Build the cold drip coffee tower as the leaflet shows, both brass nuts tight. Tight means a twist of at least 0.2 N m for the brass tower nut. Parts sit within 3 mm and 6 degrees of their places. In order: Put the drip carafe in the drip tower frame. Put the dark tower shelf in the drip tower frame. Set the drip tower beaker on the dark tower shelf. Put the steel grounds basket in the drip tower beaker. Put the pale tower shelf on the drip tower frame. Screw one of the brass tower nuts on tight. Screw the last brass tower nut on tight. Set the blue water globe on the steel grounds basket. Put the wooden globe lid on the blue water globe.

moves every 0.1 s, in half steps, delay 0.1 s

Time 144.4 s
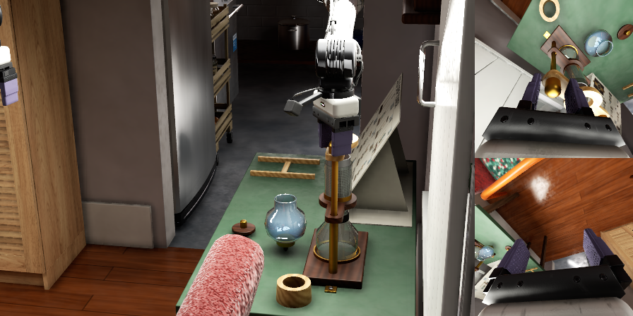C521 R367619648500600500410500544094e319580714 L544638613500600500464500593048e550565690

hold
hold
hold
L500494500
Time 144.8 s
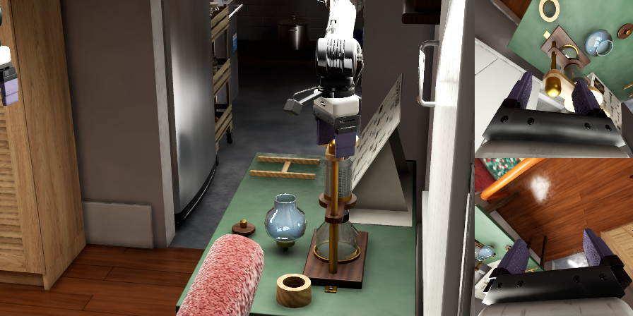C521 R367619648500600500410500544094e319580714 L544638613500600500465500594070e550565690

L500484500
L500464500
L500440500500498500500
L494430508
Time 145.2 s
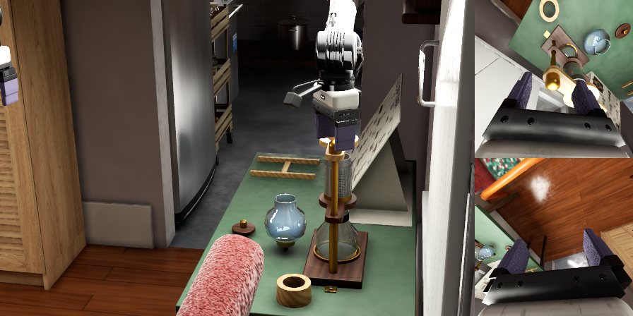C521 R367619648500600500410500544094e319580714 L544633613500600500465501594070e551561690

Re500500500 L480440523500496500500e497342477
L464466544500494500500
L454492568501490501500
L447520586501490501500
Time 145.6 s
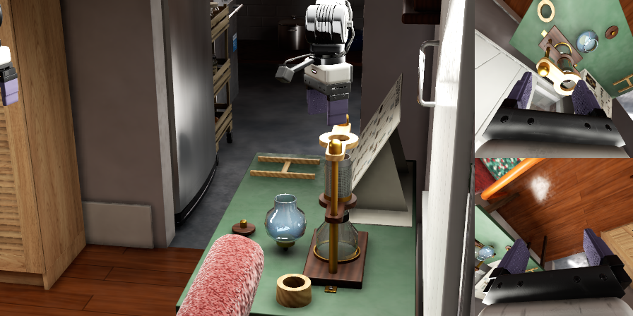C521 R367619648500600500410500544094e319580714 L539623619501600499462501592070e550534686

L443538590501490501500
L446554582501492501500
L450568572501492501500
L457584562501492501500
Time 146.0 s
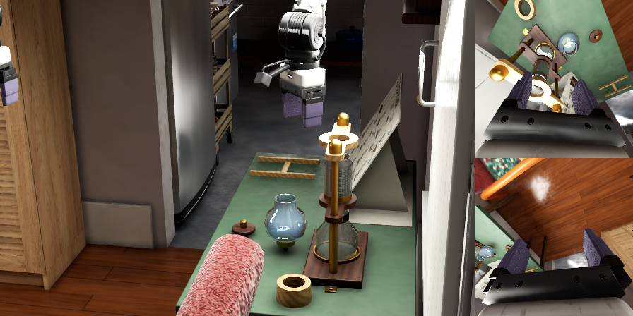C521 R367619648500600500410500544094e319580714 L528632636501600500456500590070e548523686

L464594549501490501500
L474600534500490500500
L483604523500492500500
L491602514500492500500
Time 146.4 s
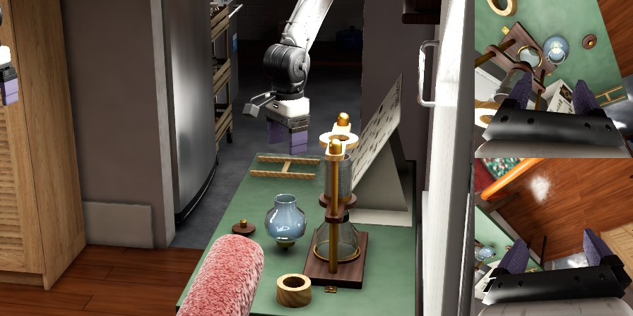C521 R367619648500600500410500544094e319580714 L522651645500600500450500586070e551539687

L496594507500492500500
L499576501
L500556500500498500500
L501536499499498499500
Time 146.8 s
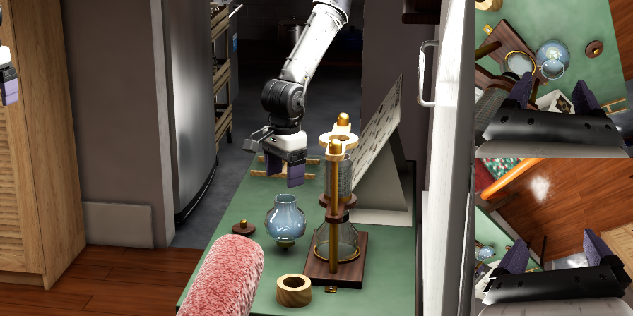C521 R367619648500600500410500544094e319580714 L521669647500600501446499584070e553564695

L501518499
L500506500
hold
L500500500
hold
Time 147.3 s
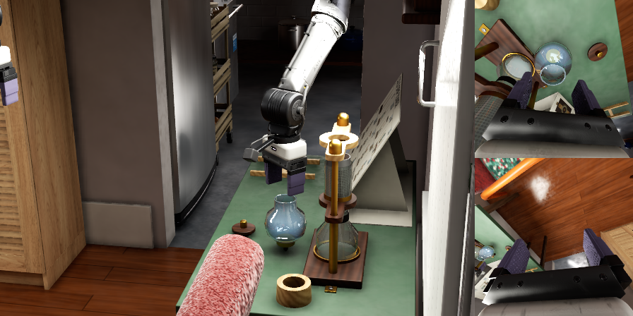C521 R367619648500600500410500544094e319580714 L521673647501600500445500584070e552569696

hold
L500506500
L501514499
L501526499501498501500
L501536499
L500542500
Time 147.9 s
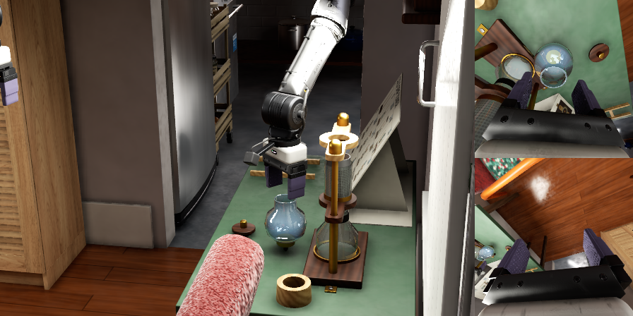C521 R367619648500600500410500544094e319580714 L521675646500600501445500584070e551573697

L500542500
L501532501
L500520500
hold
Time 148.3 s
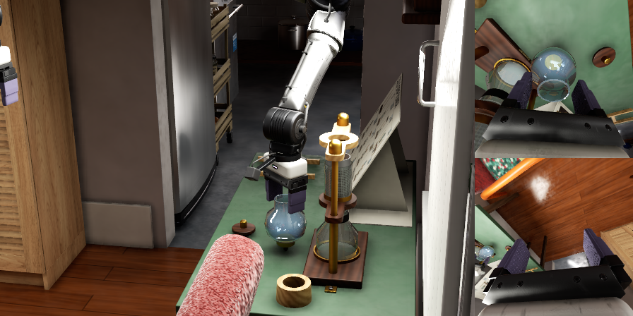C521 R367619648500600500410500544094e319580714 L521683647500600501445499583070e548581698

L500504500
hold
hold
L500500500500500500467
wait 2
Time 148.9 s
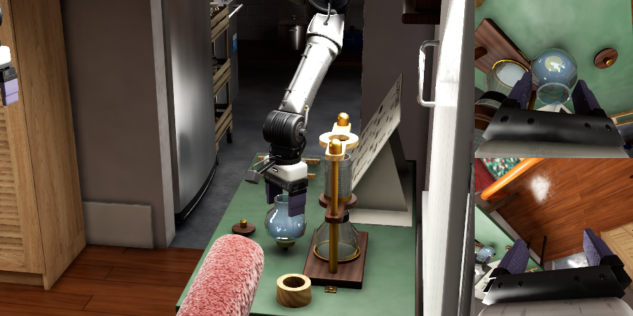C521 R367619648500600500410500544094e319580714 L521685646500600501445499583070e548582699

hold
hold
hold
hold
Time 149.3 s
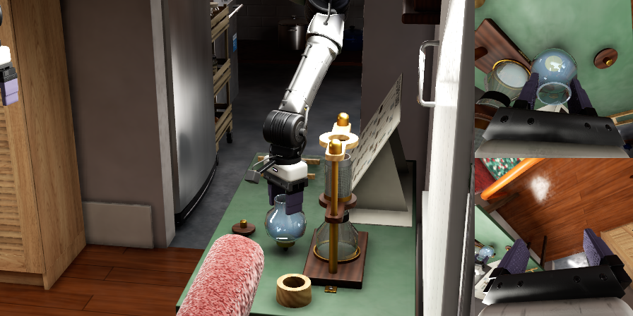C521 R367619648500600500410500544094e319580714 L521684646500600501445499583049e548582699

hold
L500500500
L500494500
L500486500
L500468500
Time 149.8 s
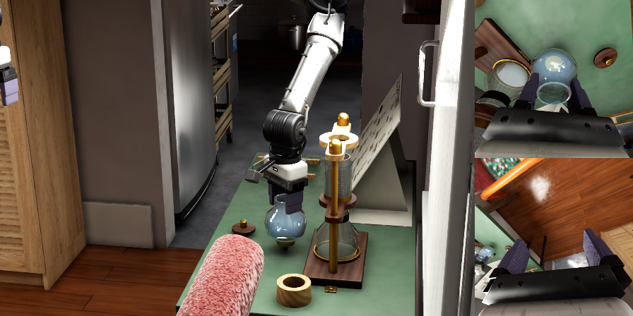C521 R367619648500600500410500544094e319580714 L521684647500600501445499583049e548581699

L499452499
L500434497
L501422499
L501410499
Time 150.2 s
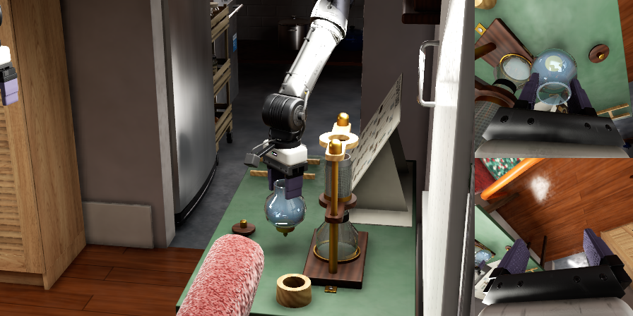C521 R367619648500600500410500544094e319580714 L521673646500600501445500583049e551573697

L501404499
L500402500
L500402500
L500402500
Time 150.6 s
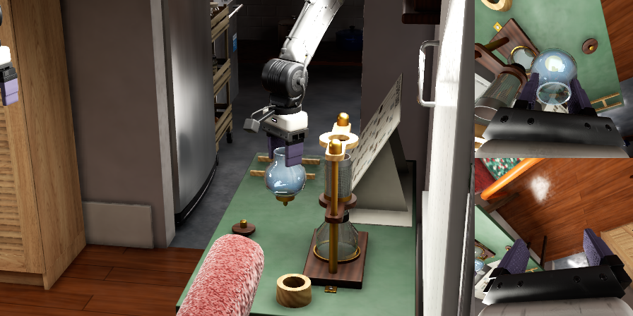C521 R367619648500600500410500544094e319580714 L521654647500600500445500583049e553549690

L501402499e462366462
L504402499
L506402497
L509402494
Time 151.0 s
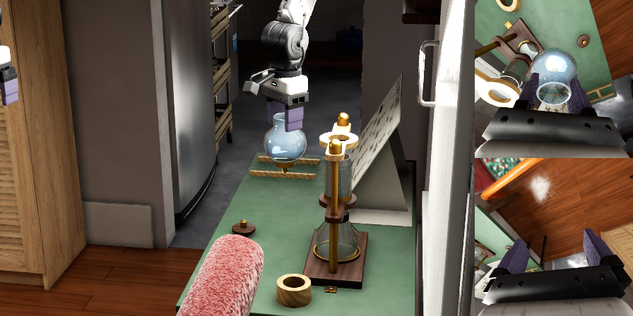C521 R367619648500600500410500544094e319580714 L521634646500600501445499583049e546522683

L516404493
L526408489
L535414482
L551428475
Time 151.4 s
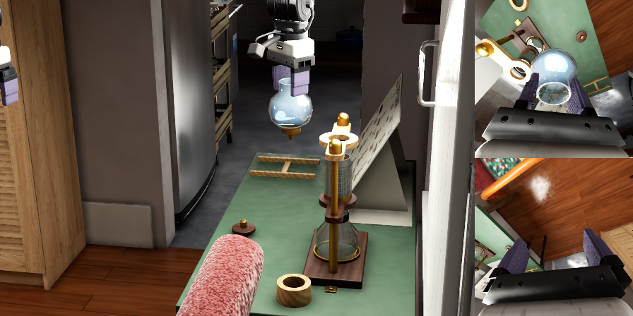C521 R367619648500600500410500544094e319580714 L525615645500600501445499583049e543504688

L565444469
L574464466
L577480464e515518513
L569498468e513526501
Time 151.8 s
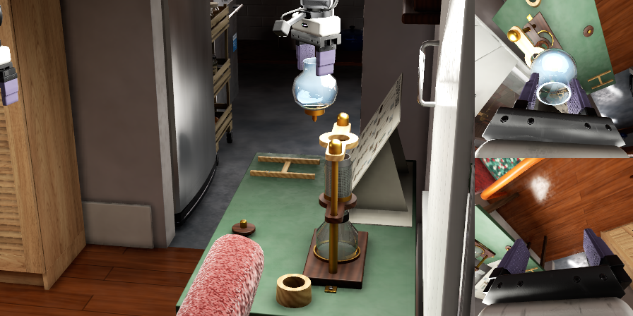C521 R367619648500600500410500544094e319580714 L538605638500600501445499583049e545501696

L555508473
L534516483
L517522492
L506518497
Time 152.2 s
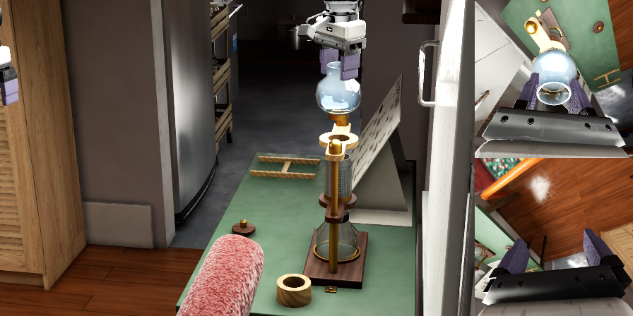C521 R367619648500600500410500544094e319580714 L548607634500600501445499583049e548507695

L501510499
hold
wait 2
L500500500
L500504500
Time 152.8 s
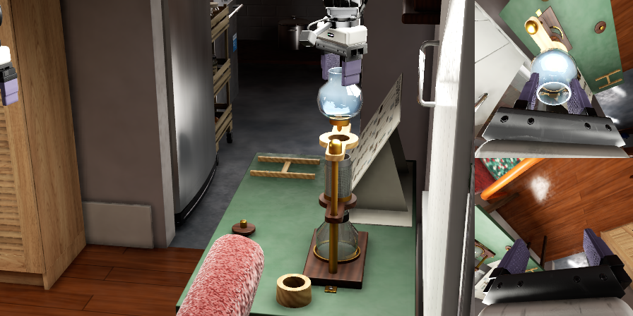C521 R367619648500600500410500544094e319580714 L548609633500600501445499583049e548509695

L500512500499498501500
L499518501
L499520501
L500520500
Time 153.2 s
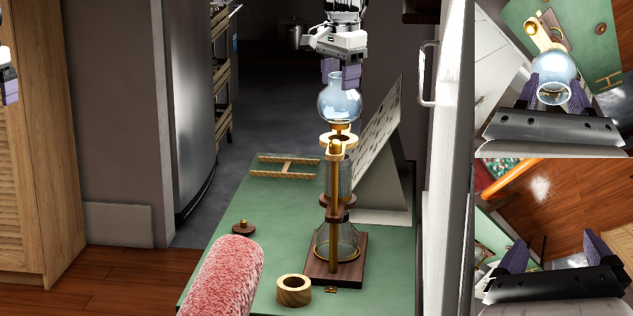C521 R367619648500600500410500544094e319580714 L548612634499600500444499583049e549511694

L501520499
L500520500
L500520500
L500520500
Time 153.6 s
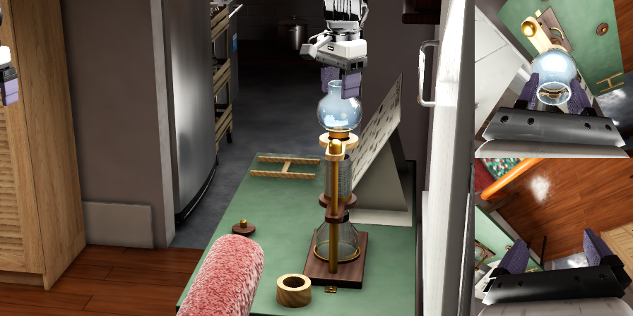C521 R367619648500600500410500544094e319580714 L548616634499600500444499583049e550514693

L500518500
L500514500
L500510500
L501506499
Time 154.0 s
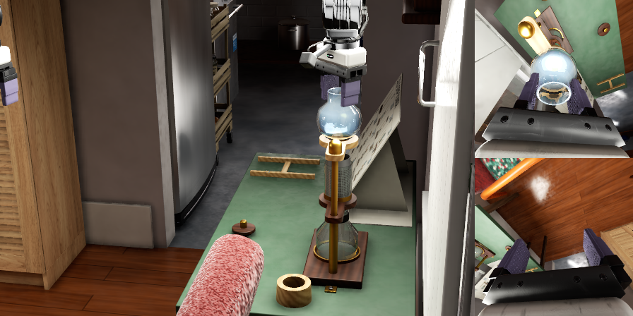C521 R367619648500600500410500544094e319580714 L548620634499600500444499583049e550517692

hold
hold
hold
L500500500500500500521
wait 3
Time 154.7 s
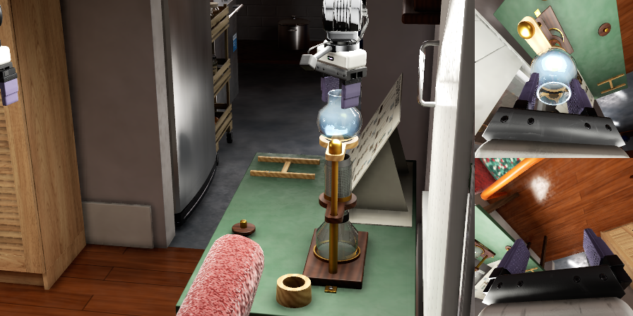C521 R367619648500600500410500544094e319580714 L548621634499600500444499583049e550518692

hold
hold
hold
hold
L500494500
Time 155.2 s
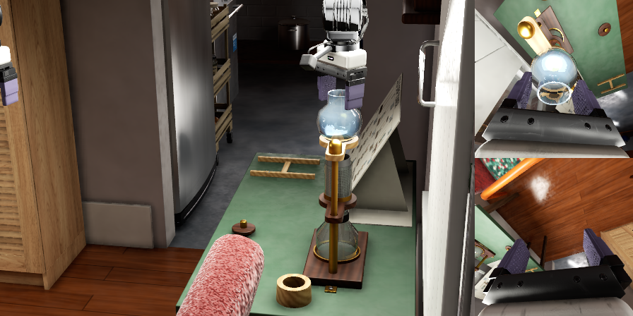C521 R367619648500600500410500544094e319580714 L548621634499600500444499583070e550518692

L500484500
L500466500
L497450500500502500500e490460507
L484448504
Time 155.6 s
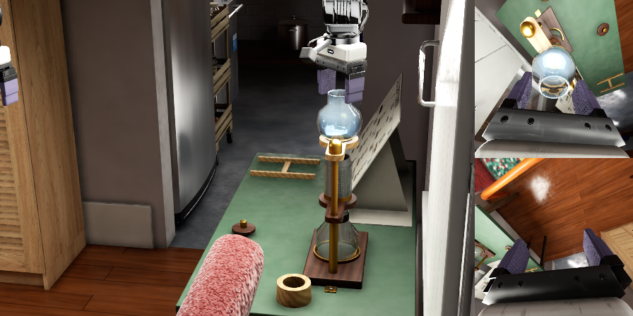C521 R367619648500600500410500544094e319580714 L548616633499600500444500583070e550515693

L462458507500504500500
L435476514500504500500
L411492518500506500500
L404516525500506500500e477480477
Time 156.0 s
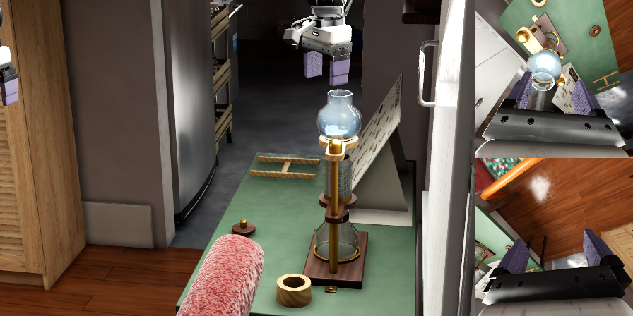C521 R367619648500600500410500544094e319580714 L539609636500600500446500584070e547507694

L408542529500508500500
L421566536500508500500
L433582541501508501500
L447592541501506501500
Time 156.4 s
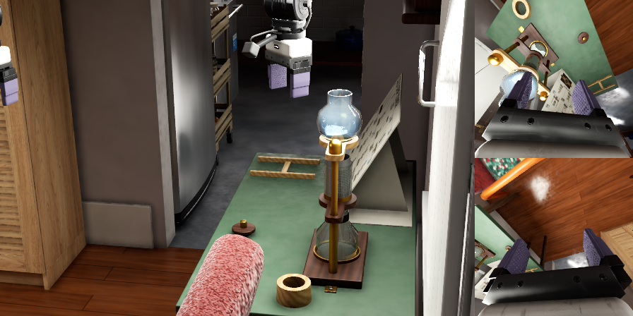C521 R367619648500600500410500544094e319580714 L521618642500600500451500587070e543506688

L457596539499506501500
L463598539499508501500
L467600541500508500500
L470602541500508500500
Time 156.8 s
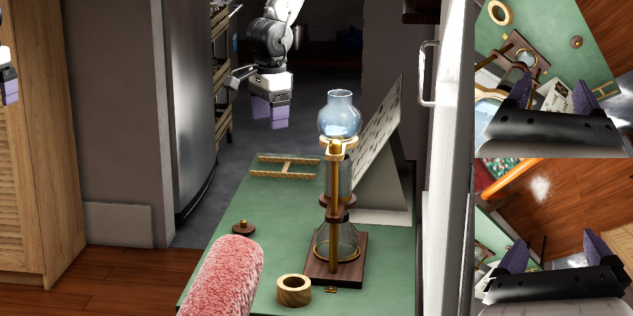C521 R367619648500600500410500544094e319580714 L512638650499600500456500590070e546523683

L472600539500506500500
L470600538500506500500
L470600538499506499500
L469598537499508499500
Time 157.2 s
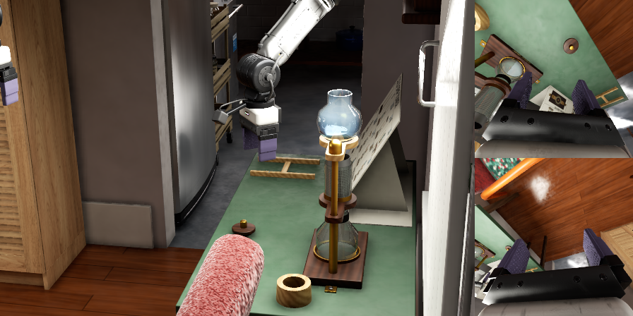C521 R367619648500600500410500544094e319580714 L506659658500600501460499592070e553552692

L469598537500508500500
L473596535500508500500
L474596534497506500500
L477588531497506500500
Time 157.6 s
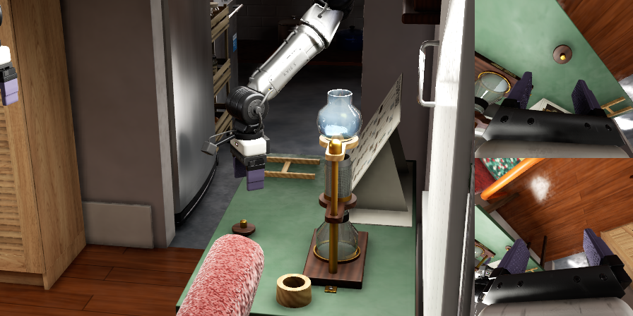C521 R367619648500600500410500544094e319580714 L500679666500600500465500594070e551578703

L482578524500506500500
L490562513
L496544504
L499528501
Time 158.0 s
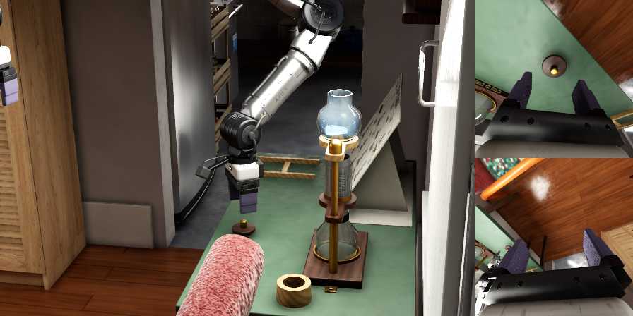C521 R367619648500600500410500544094e319580714 L497694670500600500468500595070e545593708

L500514500
hold
hold
hold
L500508500500500500470
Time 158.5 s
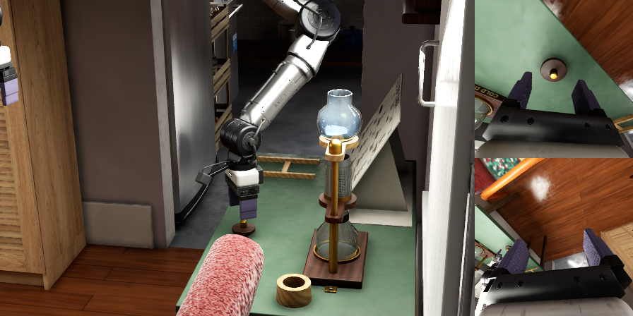C521 R367619648500600500410500544094e319580714 L497697670500600500468500595070e543596709

L500518500
L501534501
L501544501499502499500
L500540500
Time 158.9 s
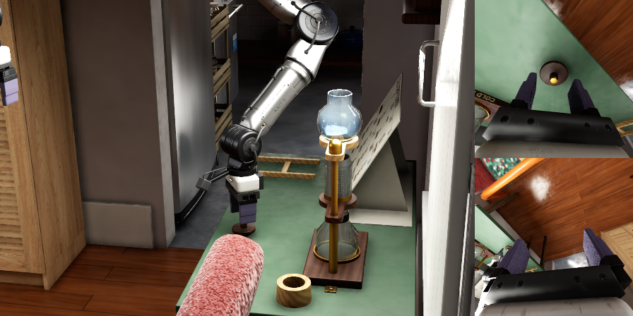C521 R367619648500600500410500544094e319580714 L497702670500600500468500595052e542598710

L500528500
L501512499
hold
L500500500
